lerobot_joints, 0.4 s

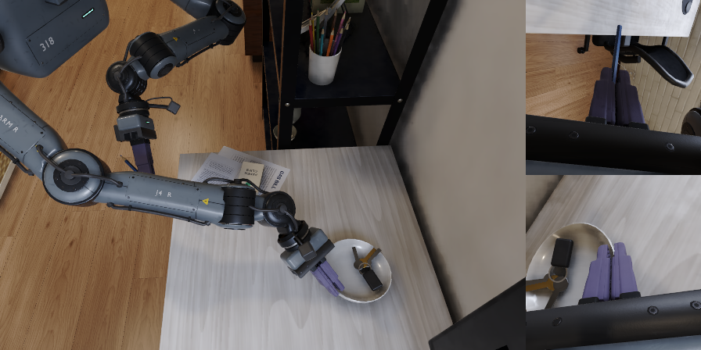R joints 61 15 -67 43 -10 -46 -83, 820 -228 62, 77 -26 -58, -44 -88 -19, 5. L joints 58 11 -82 120 -49 -60 2, 357 -180 157, 48 -63 -61, 21 -60 77, 6. Torso joints 571. Base. Camera 789 -534 809, -23 55 -80, 92 39 0
{"right_j1.pos": 60.6, "right_j2.pos": 15.0, "right_j3.pos": -67.4, "right_j4.pos": 43.4, "right_j5.pos": -9.6, "right_j6.pos": -46.1, "right_j7.pos": -83.1, "right_grip.pos": 6, "left_j1.pos": 57.7, "left_j2.pos": 11.5, "left_j3.pos": -81.6, "left_j4.pos": 119.8, "left_j5.pos": -48.8, "left_j6.pos": -60.5, "left_j7.pos": 2.2, "left_grip.pos": 7, "t1.pos": 571.4, "forward.pos": 0.0, "left.pos": 0.0, "turn_left.pos": 0.0}

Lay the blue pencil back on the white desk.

{"right_j1.pos": 59.2, "right_j2.pos": 13.9, "right_j3.pos": -68.3, "right_j4.pos": 39.9, "right_j5.pos": -6.4, "right_j6.pos": -41.7, "right_j7.pos": -82.1, "right_grip.pos": 0, "left_j1.pos": 57.7, "left_j2.pos": 11.5, "left_j3.pos": -81.7, "left_j4.pos": 119.8, "left_j5.pos": -48.7, "left_j6.pos": -60.4, "left_j7.pos": 2.1, "left_grip.pos": 0, "t1.pos": 571.5, "forward.pos": 0.1, "left.pos": 0.0, "turn_left.pos": 0.0}
